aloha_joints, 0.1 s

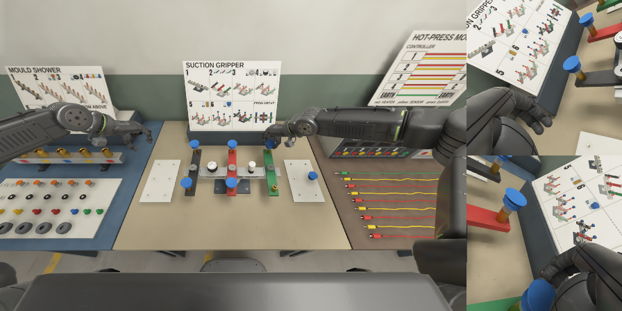R joints 98 46 -121 97 86 -26 9, 563 -153 158, 3 1 -100, 70 71 3, 24, tips 13 19 104, 20 56 105, 5 56 105, -9 36 47, -18 35 43. L joints 104 77 -113 104 102 -44 -20, 507 330 221, 0 0 -100, -77 64 0, 40, tips 13 -13 105, 20 -66 106, 5 -66 106, -8 -33 56, -18 -33 50. Torso joints 799. Base. Head 0 52. Camera 129 0 642, 61 0 -79, 0 -100 0
[1.810, 1.336, -1.976, 1.808, 1.788, -0.765, -0.343, 0.50, 0.013, -0.013, 0.105, 0.020, -0.066, 0.106, 0.005, -0.066, 0.106, -0.008, -0.033, 0.056, -0.018, -0.033, 0.050, 1.715, 0.800, -2.113, 1.696, 1.497, -0.455, 0.157, 0.30, 0.013, 0.019, 0.104, 0.020, 0.056, 0.105, 0.005, 0.056, 0.105, -0.009, 0.036, 0.047, -0.018, 0.035, 0.043, 0.799, 0.000, 0.000, 0.000, -0.002, 0.909]

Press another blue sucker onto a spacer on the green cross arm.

[1.811, 1.339, -1.975, 1.811, 1.786, -0.766, -0.341, 0.50, 0.013, -0.012, 0.104, 0.020, -0.066, 0.106, 0.005, -0.066, 0.106, -0.008, -0.034, 0.055, -0.017, -0.033, 0.049, 1.721, 0.805, -2.112, 1.704, 1.498, -0.462, 0.157, 0.12, 0.014, 0.033, 0.101, 0.019, 0.050, 0.103, 0.005, 0.048, 0.103, -0.009, 0.035, 0.047, -0.018, 0.035, 0.043, 0.799, 0.000, 0.000, 0.000, 0.001, 0.907]
